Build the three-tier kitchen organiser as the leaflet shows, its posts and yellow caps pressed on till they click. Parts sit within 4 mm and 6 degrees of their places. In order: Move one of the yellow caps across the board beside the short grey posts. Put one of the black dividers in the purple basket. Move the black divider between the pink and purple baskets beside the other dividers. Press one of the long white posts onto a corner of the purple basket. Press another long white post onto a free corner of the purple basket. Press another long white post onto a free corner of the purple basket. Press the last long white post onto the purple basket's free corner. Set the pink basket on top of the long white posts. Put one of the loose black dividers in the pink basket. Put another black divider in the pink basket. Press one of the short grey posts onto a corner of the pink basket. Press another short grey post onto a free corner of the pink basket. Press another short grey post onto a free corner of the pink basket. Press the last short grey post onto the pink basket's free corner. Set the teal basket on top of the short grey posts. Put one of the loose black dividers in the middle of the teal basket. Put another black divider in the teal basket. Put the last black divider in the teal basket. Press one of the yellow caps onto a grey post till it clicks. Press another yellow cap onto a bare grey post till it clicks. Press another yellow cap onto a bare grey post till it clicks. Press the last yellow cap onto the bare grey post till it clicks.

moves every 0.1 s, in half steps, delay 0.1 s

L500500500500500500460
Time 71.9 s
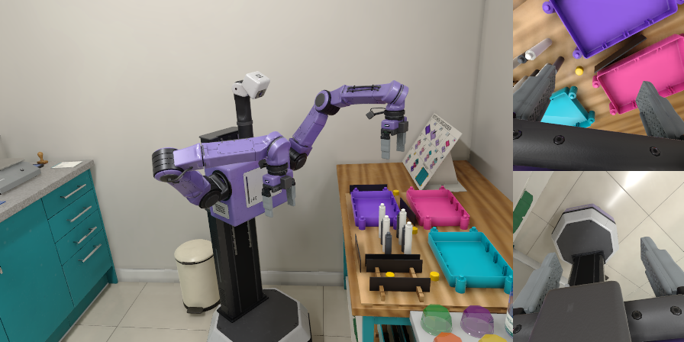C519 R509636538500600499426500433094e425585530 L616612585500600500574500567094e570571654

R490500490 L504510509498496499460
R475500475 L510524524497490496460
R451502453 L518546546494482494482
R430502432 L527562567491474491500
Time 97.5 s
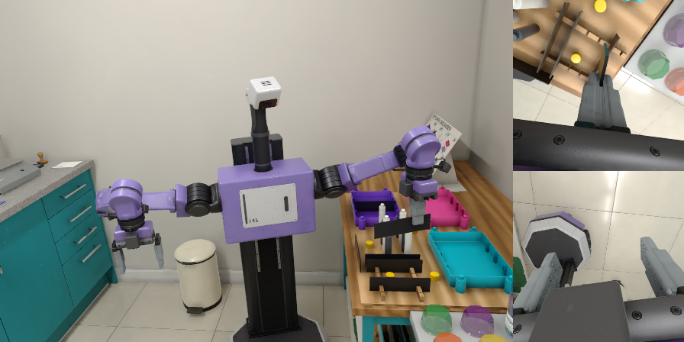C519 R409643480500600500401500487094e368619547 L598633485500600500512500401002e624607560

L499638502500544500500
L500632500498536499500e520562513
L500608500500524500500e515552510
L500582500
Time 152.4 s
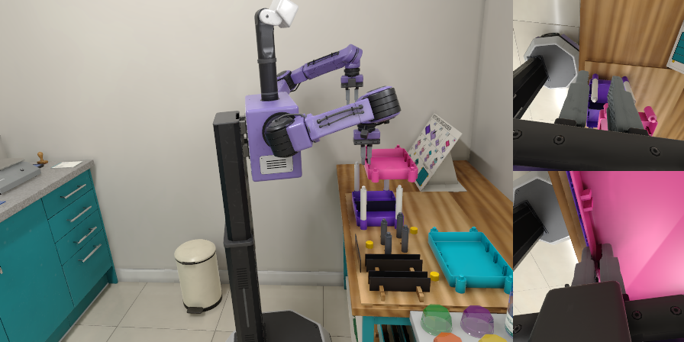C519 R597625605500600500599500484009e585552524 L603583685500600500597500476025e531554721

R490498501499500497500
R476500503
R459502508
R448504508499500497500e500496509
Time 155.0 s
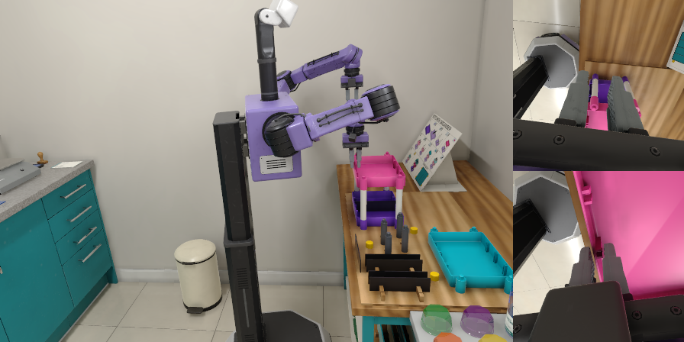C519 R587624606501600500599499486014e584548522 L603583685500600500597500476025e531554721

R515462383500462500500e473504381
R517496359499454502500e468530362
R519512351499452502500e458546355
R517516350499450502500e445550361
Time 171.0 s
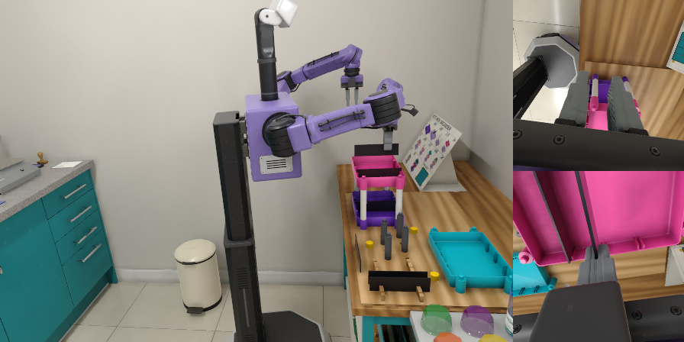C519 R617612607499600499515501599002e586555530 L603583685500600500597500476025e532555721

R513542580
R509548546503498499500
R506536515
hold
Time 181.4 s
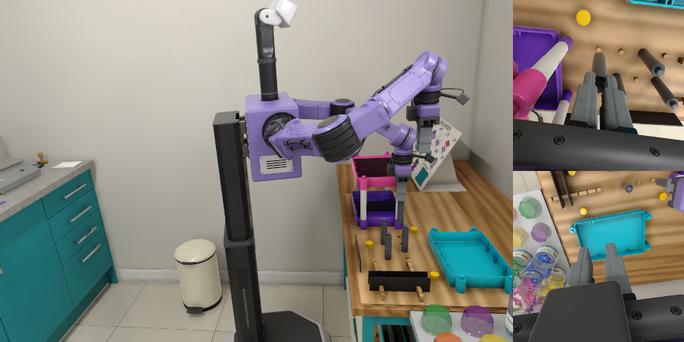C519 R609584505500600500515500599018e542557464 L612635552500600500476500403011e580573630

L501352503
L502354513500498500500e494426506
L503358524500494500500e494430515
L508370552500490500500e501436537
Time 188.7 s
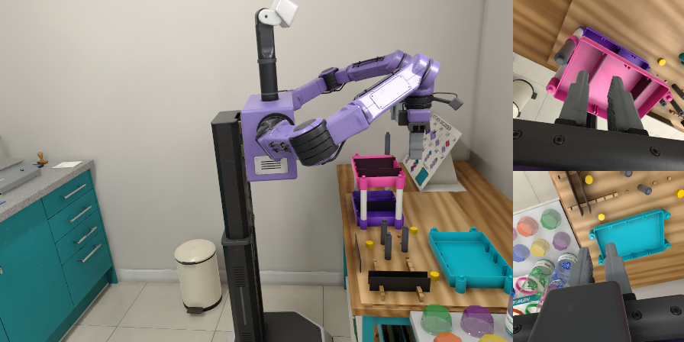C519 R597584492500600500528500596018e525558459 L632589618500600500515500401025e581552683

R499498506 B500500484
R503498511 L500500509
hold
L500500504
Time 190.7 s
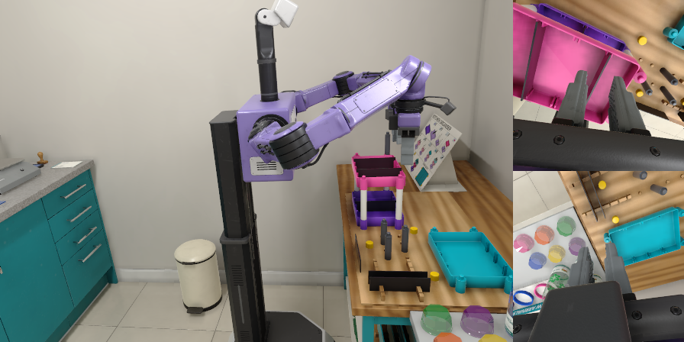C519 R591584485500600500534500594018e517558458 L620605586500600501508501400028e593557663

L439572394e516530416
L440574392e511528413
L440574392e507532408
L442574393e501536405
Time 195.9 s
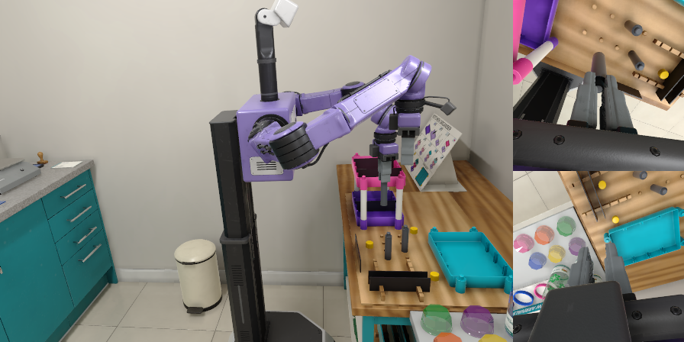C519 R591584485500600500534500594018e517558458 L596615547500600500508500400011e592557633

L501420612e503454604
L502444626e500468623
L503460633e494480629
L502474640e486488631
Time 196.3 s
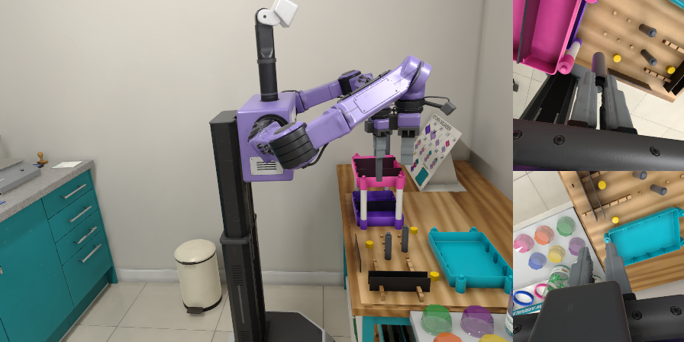C519 R591584485500600500534500594018e517558458 L596602565500600499508499400011e592551652

L501480641e478496634
L501484641e468500631
L501484641e459506630
L499486640e449510627
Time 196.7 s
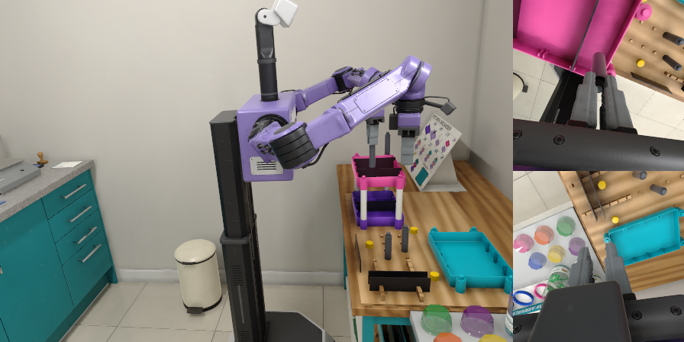C519 R591584486500600500534500594018e517558458 L596598585500600499508499400011e590550668

L501484641e440514624
L501484641e431518619
L501484641e421520612
L501484641503500499500e415528606
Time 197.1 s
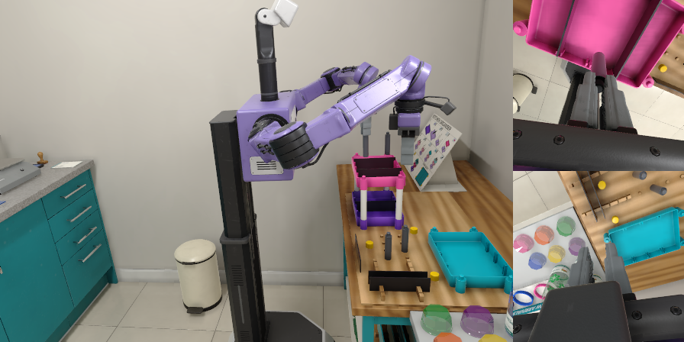C519 R591584486500600500534500594018e517558458 L596596607500600499508499400011e581553689

L500488639
L500502630
L502520615
L500538580
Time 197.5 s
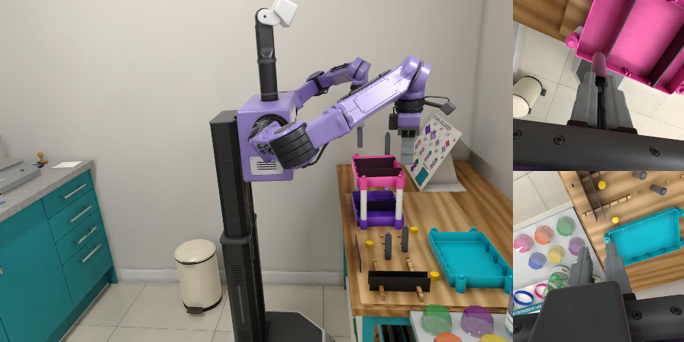C519 R591584486500600500534500594018e517558458 L596594632501600499508499400011e563559709

L500544546
L500536516
hold
hold
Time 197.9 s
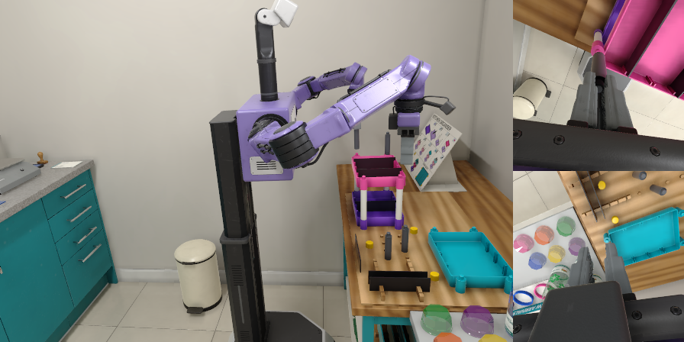C519 R591584486500600500534500594018e517558458 L597600640500600500508500400011e558563712

hold
hold
L500508504
L500516504
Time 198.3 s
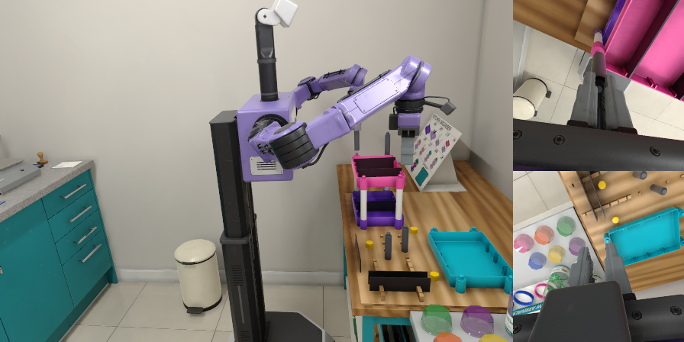C519 R591584486500600500534500594018e517558458 L597600640500600500508500400011e558563712

L500522504
L501522503
L499520502
L500518500
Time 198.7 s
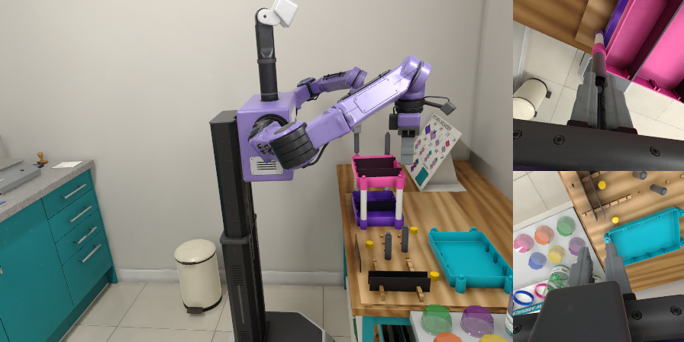C519 R591584486500600500534500594018e517558458 L597603640500600500508500400011e557564713

L500522500
L500524500
L500526500
L499528502
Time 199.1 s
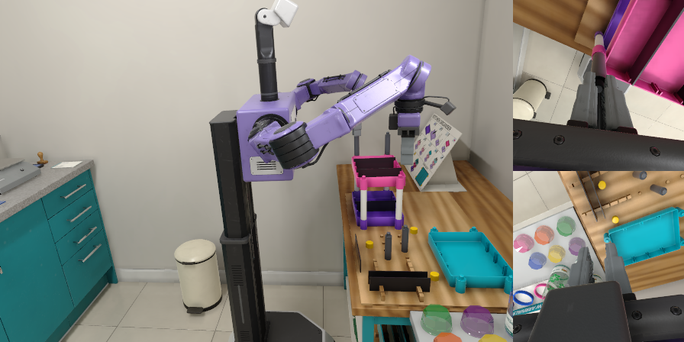C519 R591583485500600500534500594018e517557458 L597606640501600500509500400011e557565713

L501528503
L501526503
L501516503
L501506503
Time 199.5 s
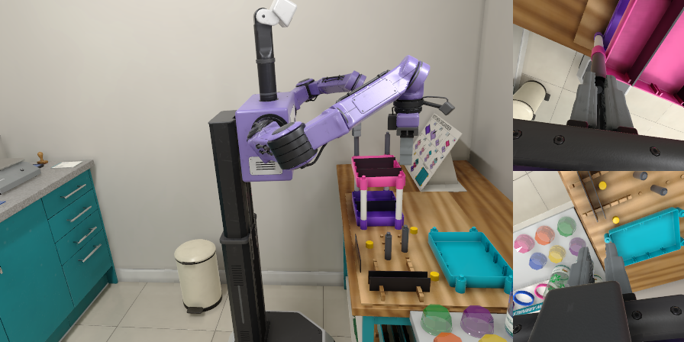C519 R590584485500600500534500594018e517558458 L597606640502600500509500400011e557565713

L501498503
L501490503
L499488502
hold
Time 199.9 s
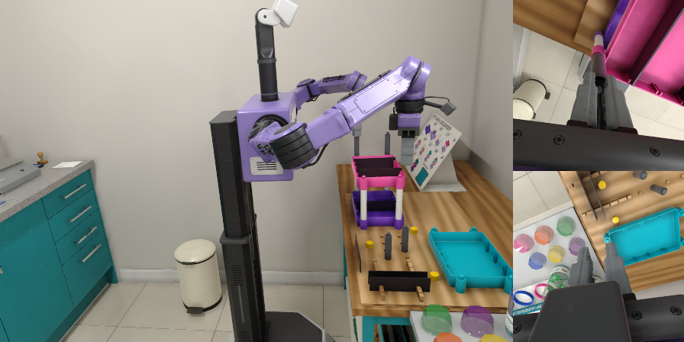C519 R591584486500600500534500594018e517558458 L597606640500600500508500400011e557565713

hold
hold
hold
hold
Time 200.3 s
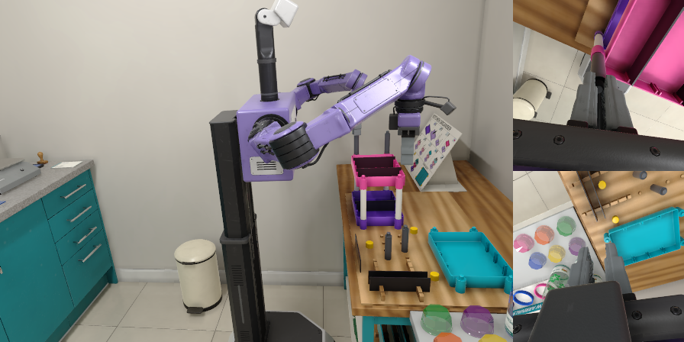C519 R591584485500600500534500594018e517558458 L597605640500600501508501400011e557564713

R505514516500500500510 L500502500
R511532533 L500506500500500500514
R523556558 L500508500
R532574576 L500502500
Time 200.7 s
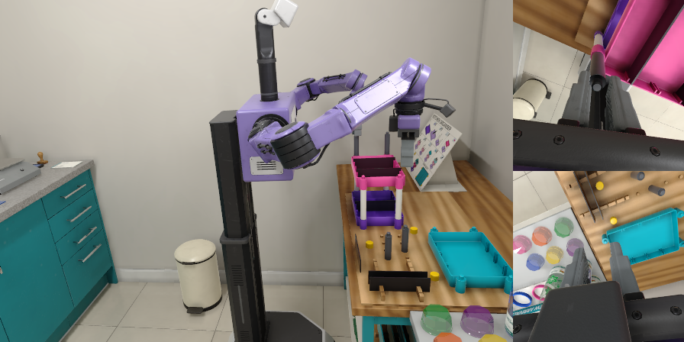C519 R592588490500600500534500594028e519558458 L597606640500600501508501400025e557564713

R536584588 L501480503
R538588593 L507456508
R538590593 L528436529
R536590592e569518524 L551428553
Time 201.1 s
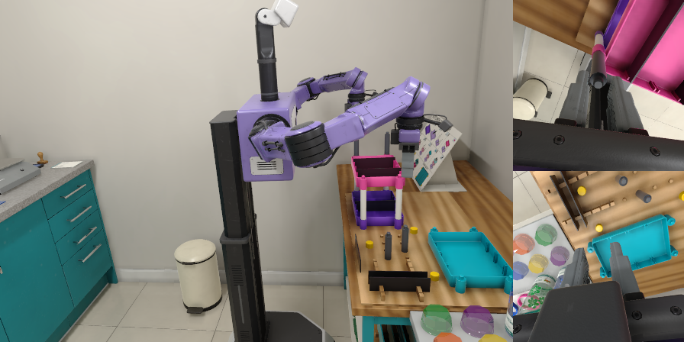C519 R598601504499600500534501594028e528558461 L598600642500600501508501400025e557563713

R537592591 L571428575
R537596591 L581434585497500501500
R534602584 L581438585e504496497
R530608575 L577444580
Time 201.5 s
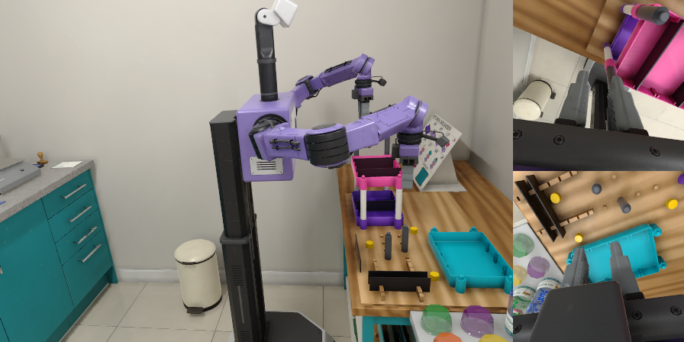C519 R604617519499600500534500594028e539562465 L610589654500600499508499400025e556561713

R526616562 L559458564
R521620550 L541474545
R513622534e536554522 L522488523
R508616523e526554519 L510496510
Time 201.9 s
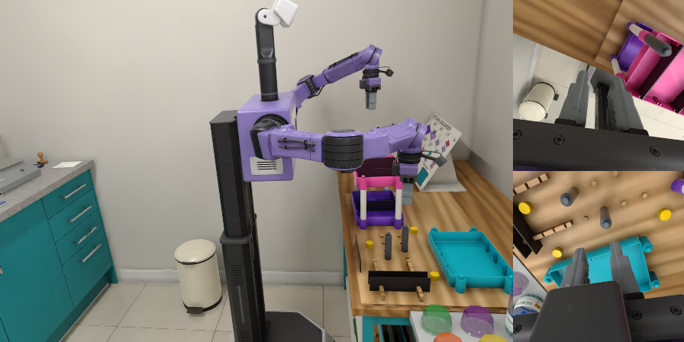C519 R608636528499600500534500594028e548568471 L618584663500600499508499400025e558560712

R505598512e517548514
R502572505e508532507
R500542500e504520505
hold
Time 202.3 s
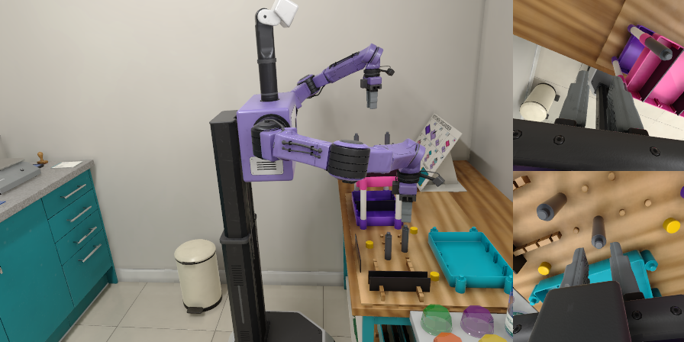C519 R609650529500600500534500594028e550575472 L619584663500600499508499400025e558560712

hold
R500500500
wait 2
R500512500
R500526500498500499500
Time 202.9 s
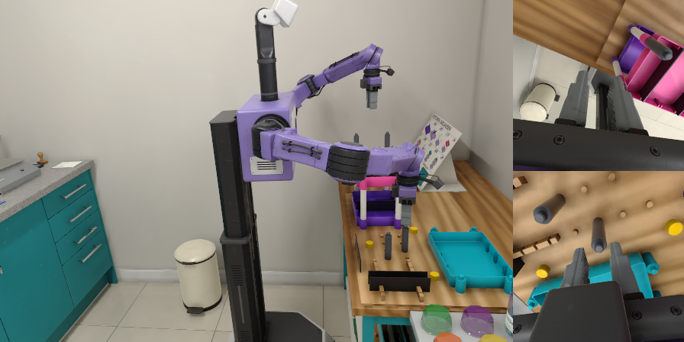C519 R609650529500600500534500594028e550575472 L619584663500600499508499400025e558560712

R500536500
R500534500
R500522500
hold
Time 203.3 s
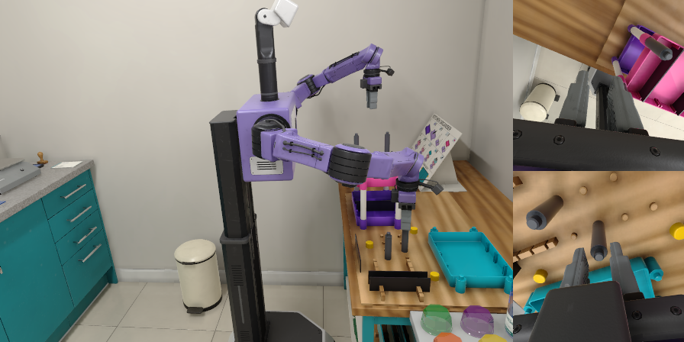C519 R609656529500600500534500594028e551577473 L619584663500600499508499400025e558560712

hold
R500500500500500500472
hold
hold
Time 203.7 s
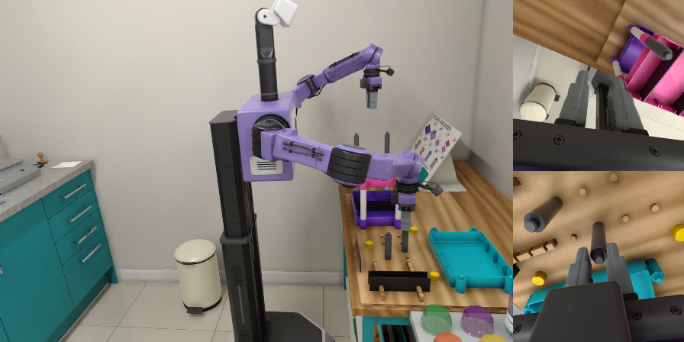C519 R609656530500600500534500594010e551577473 L619583663500600499508499400025e558560712

hold
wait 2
R500476500
R500446500e496482495
R499406502e493464492
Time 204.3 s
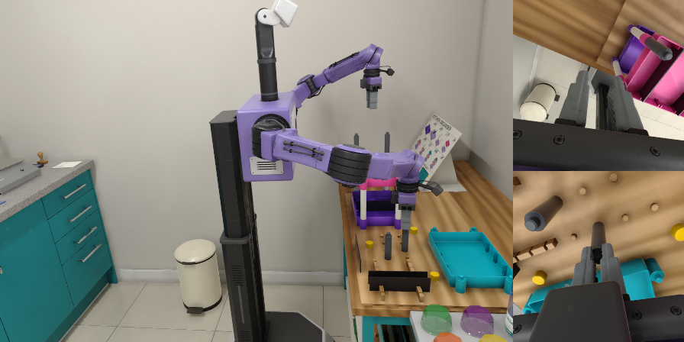C519 R609655530500600500534500594010e551577473 L619584663500600499508499400025e558560712

R501380503e492452493
R501364512e496442498
R505360521
R507362538
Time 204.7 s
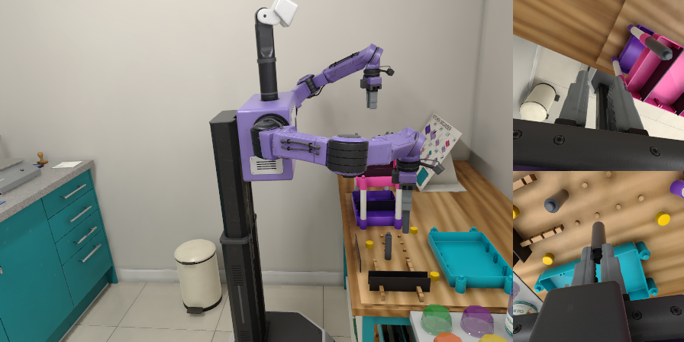C519 R609633531501600500534500594010e550568472 L619583663500600499508499400025e558560712

R512368554
R516380575e539436550
R521394591e548440567
R523410608e553448579
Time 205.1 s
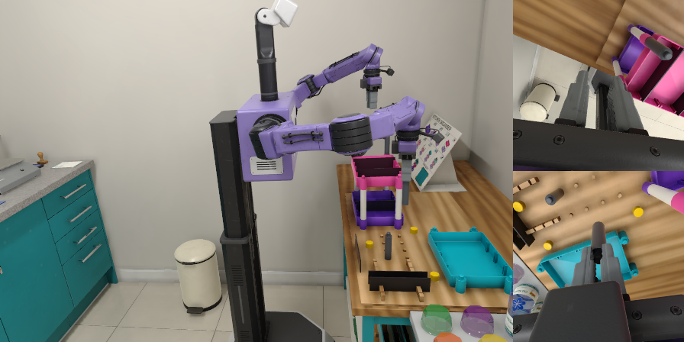C519 R611615539500600499534500594010e553559476 L619583663500600499508499400025e558560712

R527424619e555452591
R526434621502500501500e553458599
R524444615e545464597
R518466589e532478574
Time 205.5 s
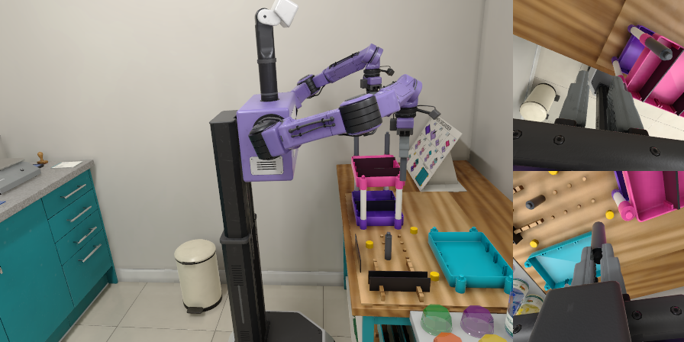C519 R616601560499600499534501594010e564549494 L619584663500600499508499400025e558560712

R512492559
R505506528
hold
hold
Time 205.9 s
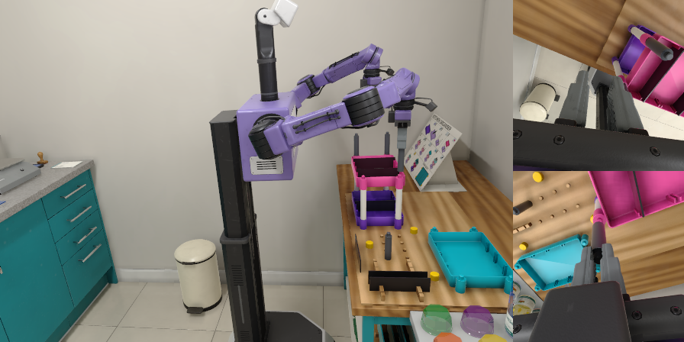C519 R617600568500600500534500594010e567548501 L619584664500600499508499400025e558560712

hold
R500500500
hold
R499504502
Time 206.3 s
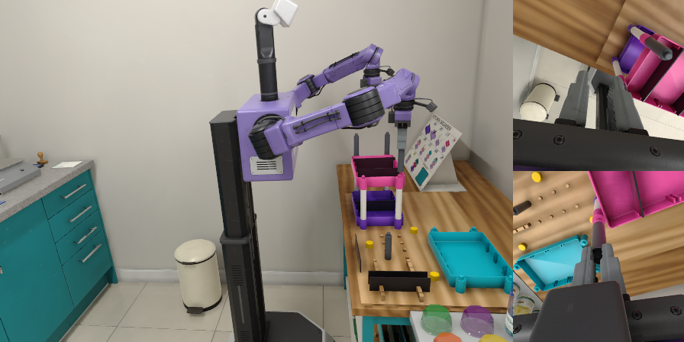C519 R617600568500600500534500594010e567548501 L619584663500600499508499400025e558560712

R498512504
R496518503
R496522503
R497522501
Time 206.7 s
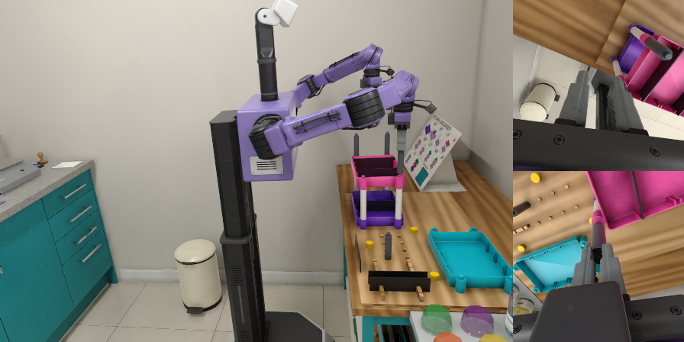C519 R617603569500600500534500594010e567549501 L619584663500600499508499400025e558560712

R500520500
R500520500
R500524500
R500526500
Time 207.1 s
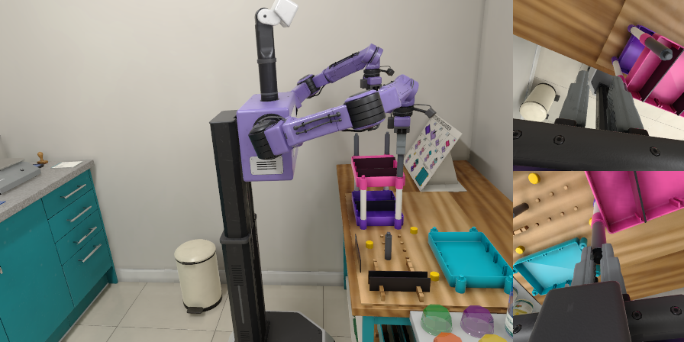C519 R617606569500600500534500594010e567551501 L619583663500600499508499400025e558560712

R500526500
R500530500
R501530498
R503524499
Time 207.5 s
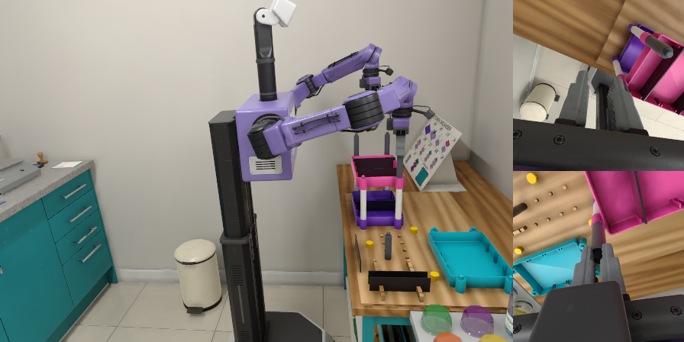C519 R616606569501600500534500594010e568551501 L618583663500600499508499400025e558560712

R501514498e502514496
R501504498
R501494498
R501490498
hold
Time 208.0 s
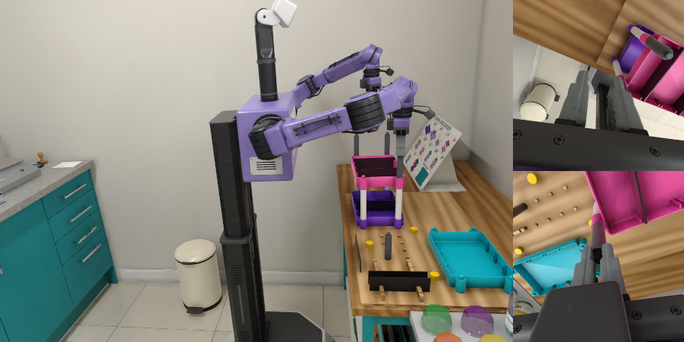C519 R617606569500600500534500594010e567551500 L619584663500600499508499400025e558561712

hold
hold
R500496500
hold
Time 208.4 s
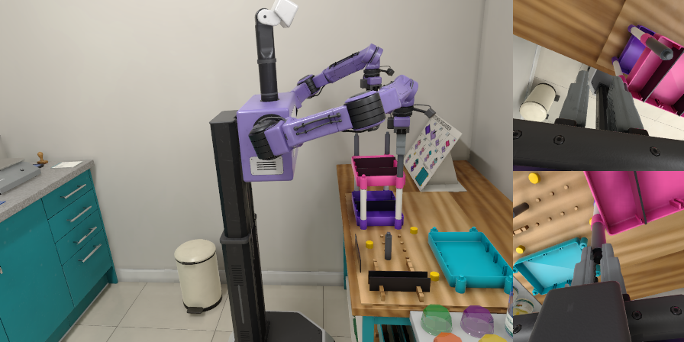C519 R617605569500600499534501594010e567551501 L619583664500600499508499400025e558560712

hold
R498502499
R498506499500500500514
R498508499
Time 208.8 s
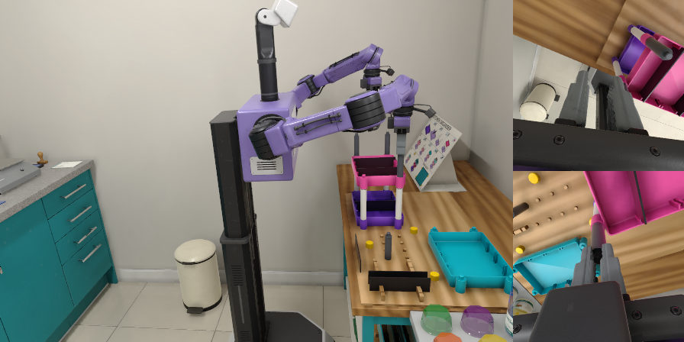C519 R617605569500600500534500594014e568551501 L619584663500600499508499400025e558560712

hold
hold
R500496500
R498476499
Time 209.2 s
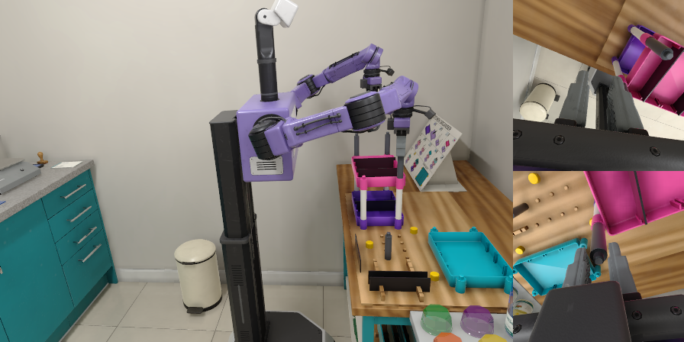C519 R617606569500600500534500594024e568551501 L619584663500600499508499400025e558560712

R495456493500500500503
R482454465
R467472434e465490438
R455508407
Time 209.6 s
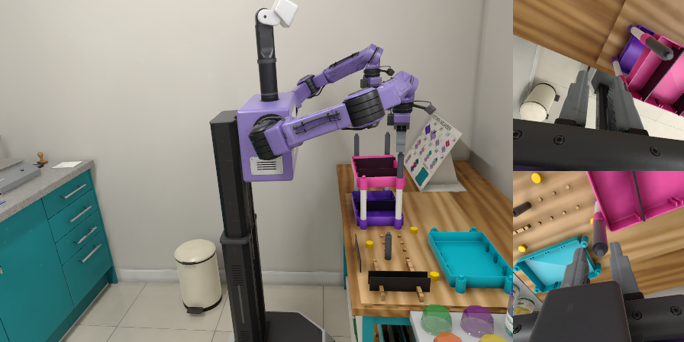C519 R615600566500600500534501594027e565548497 L619584664500600499508499400025e558560712

R448540394
R445564388
R444574390e432546399
R443576392e426552405
